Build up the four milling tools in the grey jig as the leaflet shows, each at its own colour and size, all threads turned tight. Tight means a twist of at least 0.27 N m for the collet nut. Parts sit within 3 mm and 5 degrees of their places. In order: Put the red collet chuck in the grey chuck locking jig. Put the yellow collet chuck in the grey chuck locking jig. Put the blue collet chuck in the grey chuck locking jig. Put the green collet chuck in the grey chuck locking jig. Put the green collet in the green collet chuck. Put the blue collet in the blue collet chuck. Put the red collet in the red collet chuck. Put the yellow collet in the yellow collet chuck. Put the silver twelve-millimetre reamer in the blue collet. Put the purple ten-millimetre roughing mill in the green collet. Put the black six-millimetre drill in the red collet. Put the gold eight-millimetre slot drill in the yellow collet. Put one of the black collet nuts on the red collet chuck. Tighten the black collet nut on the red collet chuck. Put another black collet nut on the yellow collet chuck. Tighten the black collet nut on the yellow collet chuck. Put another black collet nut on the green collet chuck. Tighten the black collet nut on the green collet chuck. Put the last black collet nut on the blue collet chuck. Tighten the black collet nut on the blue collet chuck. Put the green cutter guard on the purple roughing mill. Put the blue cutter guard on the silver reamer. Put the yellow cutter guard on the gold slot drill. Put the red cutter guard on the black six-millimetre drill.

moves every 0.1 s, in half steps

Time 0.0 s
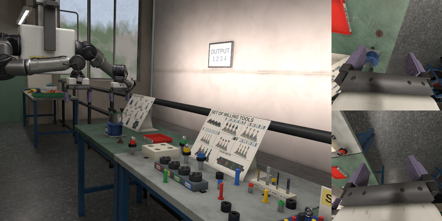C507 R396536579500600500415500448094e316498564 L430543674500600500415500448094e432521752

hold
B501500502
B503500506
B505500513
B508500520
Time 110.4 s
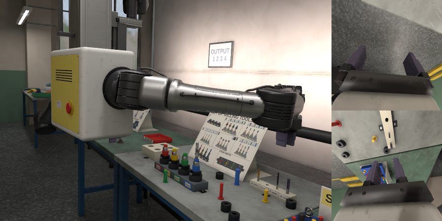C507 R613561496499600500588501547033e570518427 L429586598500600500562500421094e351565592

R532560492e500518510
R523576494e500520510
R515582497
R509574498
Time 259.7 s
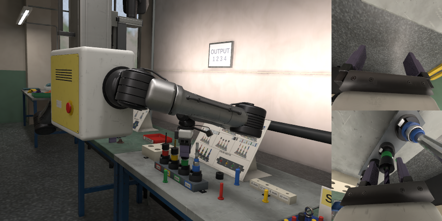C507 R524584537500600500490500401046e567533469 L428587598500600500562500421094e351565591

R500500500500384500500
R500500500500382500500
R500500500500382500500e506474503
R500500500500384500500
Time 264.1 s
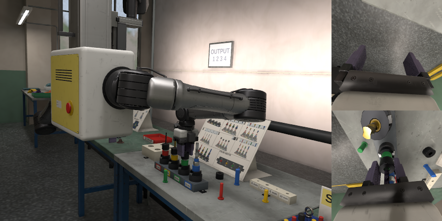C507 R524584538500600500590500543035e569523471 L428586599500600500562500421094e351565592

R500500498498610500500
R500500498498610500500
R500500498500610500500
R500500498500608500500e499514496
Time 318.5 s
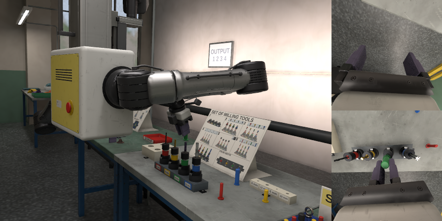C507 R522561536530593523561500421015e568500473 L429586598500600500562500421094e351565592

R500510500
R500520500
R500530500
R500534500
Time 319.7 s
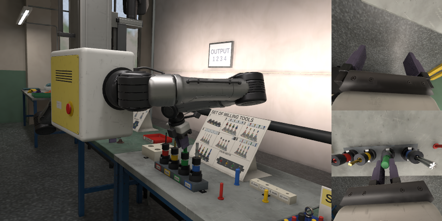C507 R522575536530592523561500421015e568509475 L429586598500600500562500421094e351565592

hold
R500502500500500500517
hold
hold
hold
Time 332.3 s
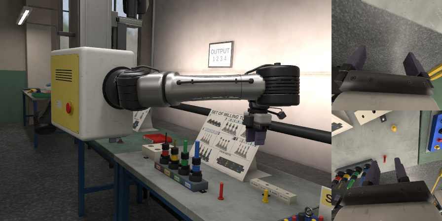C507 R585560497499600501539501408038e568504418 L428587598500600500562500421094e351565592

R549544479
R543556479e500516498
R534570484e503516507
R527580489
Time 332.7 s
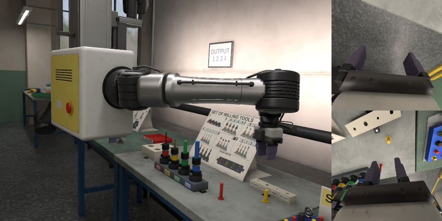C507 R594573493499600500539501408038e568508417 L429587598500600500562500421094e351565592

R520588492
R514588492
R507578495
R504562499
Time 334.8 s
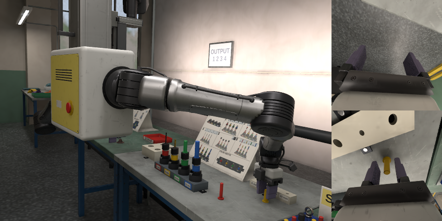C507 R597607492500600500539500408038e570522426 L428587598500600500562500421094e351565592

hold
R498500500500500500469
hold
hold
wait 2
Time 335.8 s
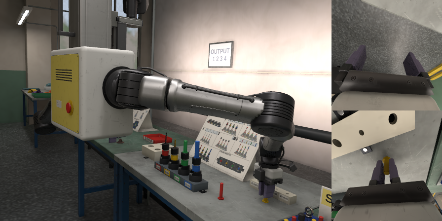C507 R596607492500600500539500408014e570523426 L428586598500600500562500421094e351565592

hold
hold
hold
R500486500
R500468500
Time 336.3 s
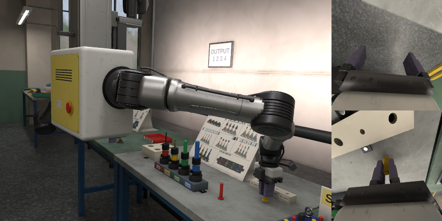C507 R596605492500600500539500408013e570522425 L428586599500600500562500421094e351565592

R500438500
R500414502
R495396505e498452479
R490390508e497450481
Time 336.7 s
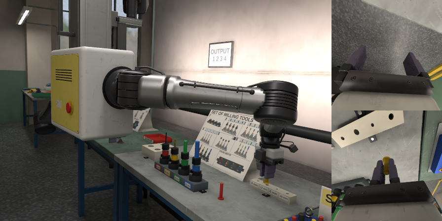C507 R595586493500600500539500408013e569515421 L428587598500600500562500421094e351565592

R483396513e498456491
R479408514
R476420520
R471430523
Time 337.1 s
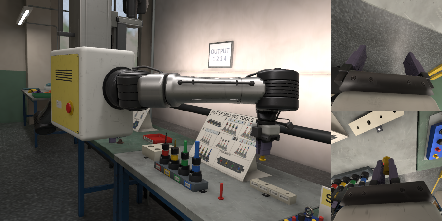C507 R591567497500600500539500408013e568507419 L428587598500600500562500421094e351565592

R464444528
R460456531
R455468534
R450480537
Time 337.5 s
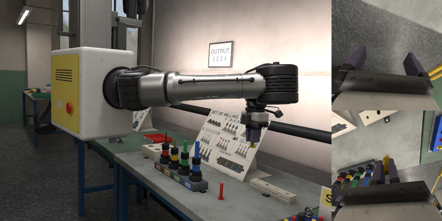C507 R582558503500600500539500408013e569503423 L429587598500600500562500421094e351565592

R438490547e508486542
R426496557e509482550
R412500567
R401502573
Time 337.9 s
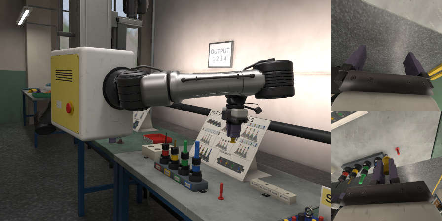C507 R565557516500600500539499408013e571500434 L429587598500600500562500421094e351565592

R396500578
R396500578
R396500578e495490605
R398500577e485486611
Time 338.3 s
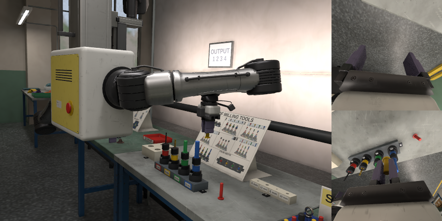C507 R542558533500600499539499408013e571499455 L429587598500600500562500421094e351565592

R398500577
R401502575
R410504569
R422508559
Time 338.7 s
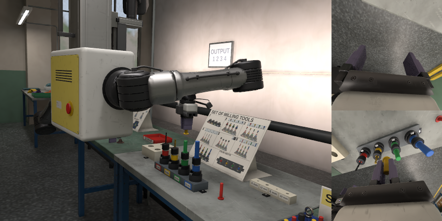C507 R522558549500600499539499408013e566498478 L428586599500600500562500421094e351565592

R437514545
R453518534e476502552
R472520521e484502534
R486520512e493510517
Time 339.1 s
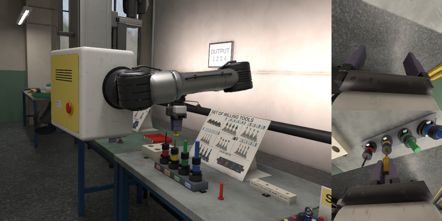C507 R513562555500600500539500408013e561499490 L428586599500600500562500421094e351565592

R495518503
R500510500
hold
hold
R500500500
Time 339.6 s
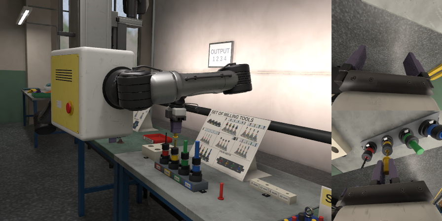C507 R513564555500600500539500408013e561501491 L428587598500600500562500421094e351565592

hold
R500502500
R500508498
R500516498
R500524498
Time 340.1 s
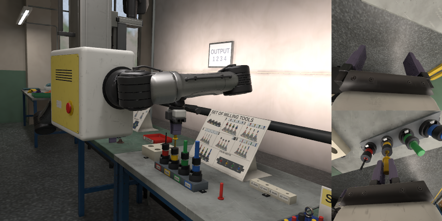C507 R513566555500600500539500408013e561502491 L428587598500600500562500421094e351565592

R500530498
R500534500
R500534500
R500528500
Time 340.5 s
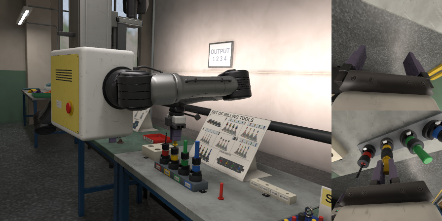C507 R513573555500600500539500408013e561507492 L428586598500600500562500421094e351565592

R500522500
R500516500
R500510500
hold
hold
R500502500500500500517
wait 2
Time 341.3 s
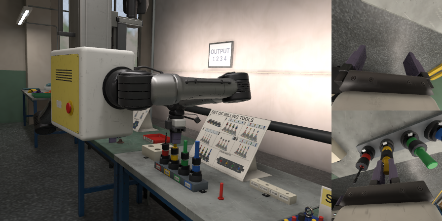C507 R513576555500600500539500408013e561509492 L429587598500600500562500421094e351565592

hold
hold
hold
hold
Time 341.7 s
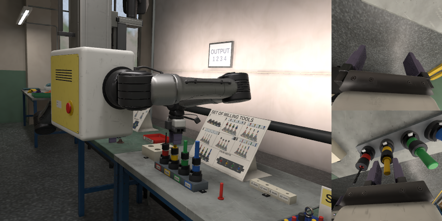C507 R513576555500600500539500408030e561509492 L428587598500600500562500421094e351565592

hold
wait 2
R500488500
R500472500
R500452498
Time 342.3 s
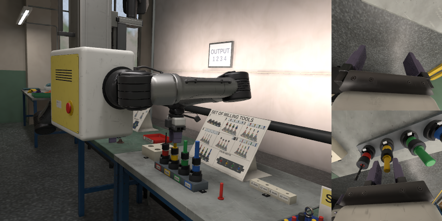C507 R513574555500600500539500408030e561508492 L428586598500600500562500421094e351565592

R503442494500500500506e502458490
R514446482e508460477
R525456466
R542468441
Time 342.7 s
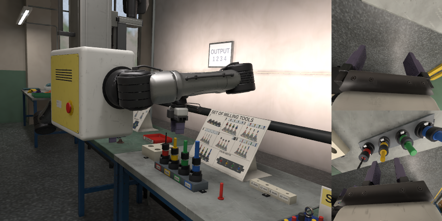C507 R516562551500600500539500408036e563500486 L428586599500600500562500421094e351565592

R556478419
R569488405
R572496399
R572500398e520500373
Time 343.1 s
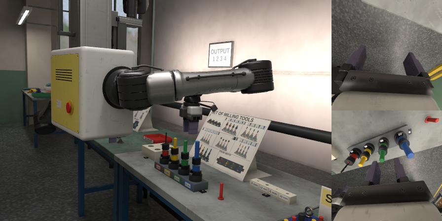C507 R529559532500600500539500408036e570499462 L429586598500600500562500421094e351565592

R569500401e509496376
R564500410
R555502423
R547510434
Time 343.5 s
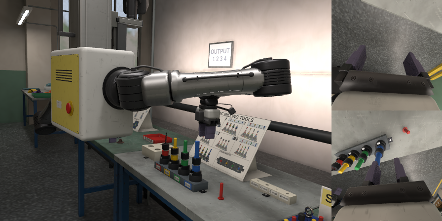C507 R543559512500600500539500408036e571500437 L429586598500600500562500421094e351565592

R542518441
R536530448
R533542453
R528554460
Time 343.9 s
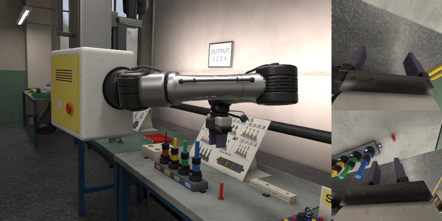C507 R551565501500600500539500408036e569504422 L429587598500600500562500421094e351565592

R522566468e493524470
R519576477e497528485
R513582484e501530496
R508576489
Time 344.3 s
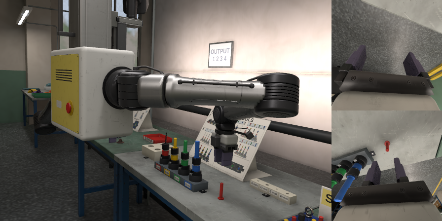C507 R555581495500600500539500408036e568511418 L429587598500600500562500421094e351565592

R503562494
R500544498
R500530500
R500518500
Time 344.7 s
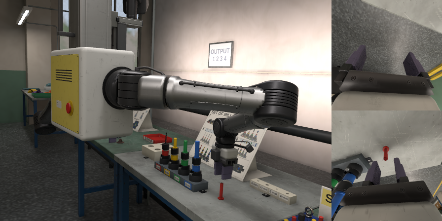C507 R555592494500600500539500408036e569515420 L428586598500600500562500421094e351565592

R500508500
R500504500
hold
hold
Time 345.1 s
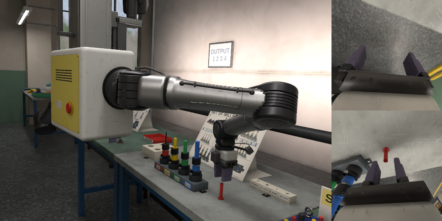C507 R556593494500600500539500408036e569516420 L428586598500600500562500421094e351565592

hold
R500506502
R499514504
R499528504
R500536502
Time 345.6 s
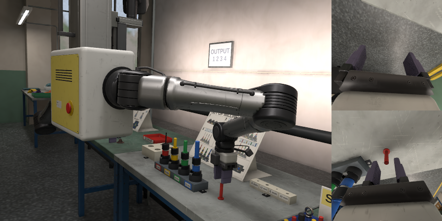C507 R555596495500600500539500408036e569518421 L429586598500600500562500421094e351565592

R500536500
R500528500
R500520500
R500512500
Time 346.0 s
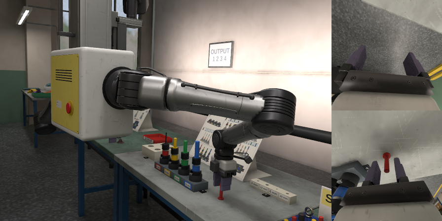C507 R555603495500600500539500408036e569521423 L428586598500600500562500421094e351565592

hold
hold
R500500500500500500470
hold
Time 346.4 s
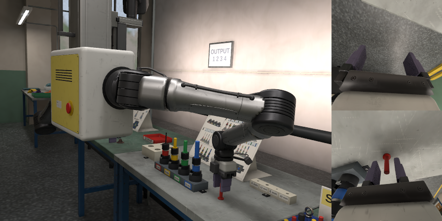C507 R555603495500600500539500408035e569521423 L428586598500600500562500421094e351565592

hold
hold
hold
hold
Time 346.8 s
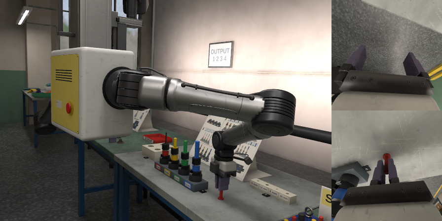C507 R555603495500600500539500408011e569521423 L428586598500600500562500421094e351565592

hold
hold
R500486500
R500468500e501478496
R500436500
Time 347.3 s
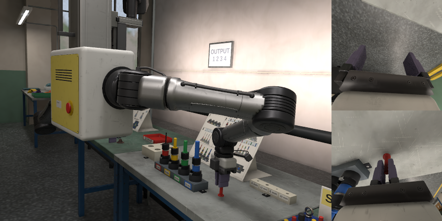C507 R555598495500600500539500408011e569519422 L428586598500600500562500421094e351565592

R499408504
R497388507
R492380511
R489386516e499446504
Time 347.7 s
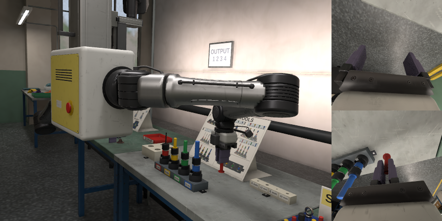C507 R554574497500600500539500408011e568510419 L428587598500600500562500421094e351565592

R486400520
R483412525
R478426529
R475438536
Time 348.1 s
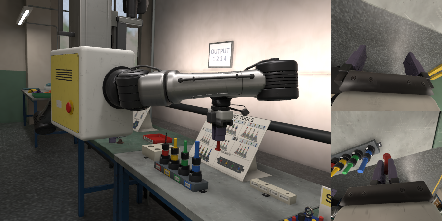C507 R550556502500600500539500408011e569501423 L428587598500600500562500421094e351565592

R472450542
R469464547
R466476553e507476562
R455488565e505476584
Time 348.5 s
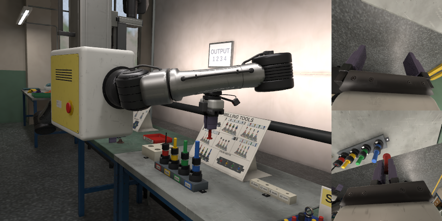C507 R543549513500600500539500408011e571495435 L429587598500600500562500421094e351565592

R444494581e503482602
R435498598e495484625
R429502607
R424502610
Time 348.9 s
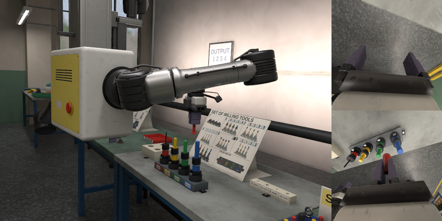C507 R529549534500600499539499408011e569492460 L429586599500600500562500421094e351565592

R424502610
R425500608
R427500606e447494618
R435504598
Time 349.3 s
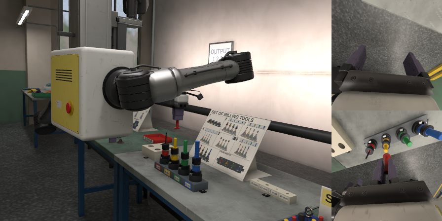C507 R513549557500600499539499408011e560491488 L428587599500600500562500421094e351565592

R443508585
R453514568
R463518554
R480522533
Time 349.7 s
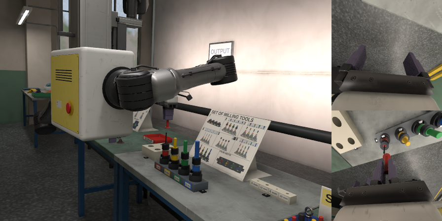C507 R503552571500600499539500408011e551494504 L428586599500600500562500421094e351565592

R491524517
R499518506
R502510500
hold
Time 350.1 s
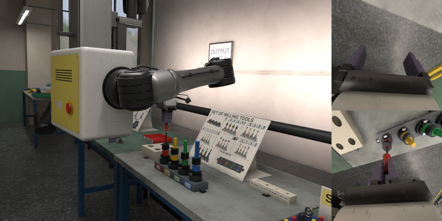C507 R503556572500600500539500408011e549496506 L428586598500600500562500421094e351565592

R500502500
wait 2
R500508498
R500518498
R500526498
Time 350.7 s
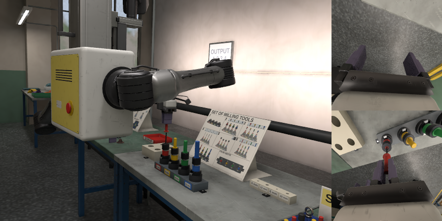C507 R503558572500600500539500408011e550497506 L429587598500600500562500421094e351565592

R500530500
R500534500
R500534500
R500534500e497512506
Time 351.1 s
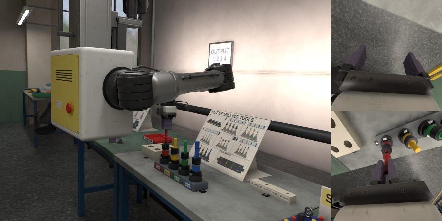C507 R503565572500600500539500408011e550502507 L428586598500600500562500421094e351565592

R500532500
R500528500
R500524500
R500516500
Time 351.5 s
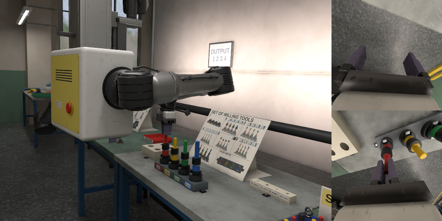C507 R503571572500600500539500408011e549504508 L428586598500600500562500421094e351565592

R500510500
hold
hold
R500502500500500500517
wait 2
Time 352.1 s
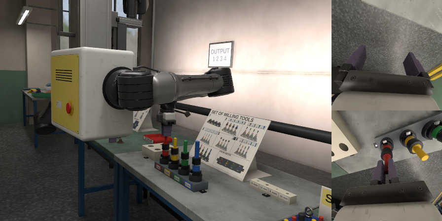C507 R503572572500600500539500408011e549505508 L429587598500600500562500421094e351565592

hold
hold
hold
hold
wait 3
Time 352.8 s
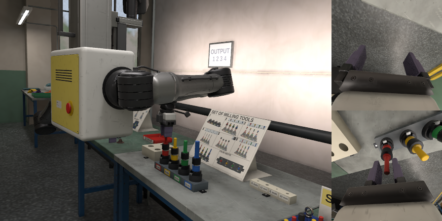C507 R503572572500600500539500408028e549505508 L428586598500600500562500421094e351565592

R500490500
R500476500500500498540
R500454500500500500540
R500438500500500500540
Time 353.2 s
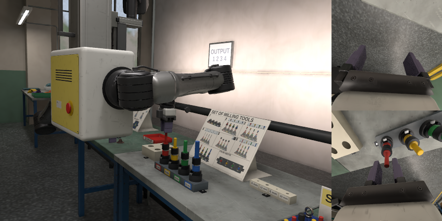C507 R503565572500600500539500408031e550502507 L428586598500600500562500421094e351565592

R500430498500500500540
R499430496500500500540
R498438487500500500540e503458486
R496448477500500500540
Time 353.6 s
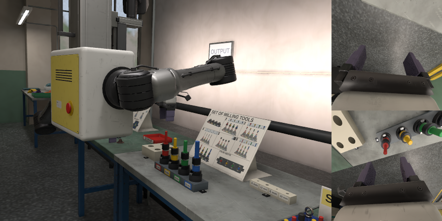C507 R503551570500600500539500408067e550494505 L428586599500600500562500421094e351565592

R495458473500500500532
R493468472
R495480481
R498488489
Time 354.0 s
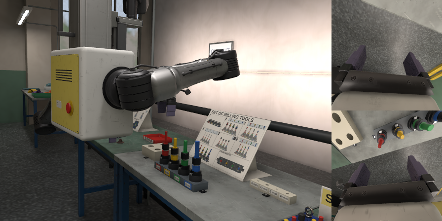C507 R502545565500600500539500408094e552489501 L428587598500600500562500421094e351565592

R499494494
hold
hold
hold
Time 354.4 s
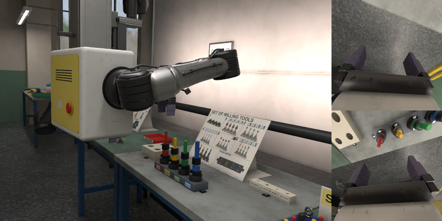C507 R502544564500600500539500408094e552489501 L428587598500600500562500421094e351565592

hold
hold
hold
hold
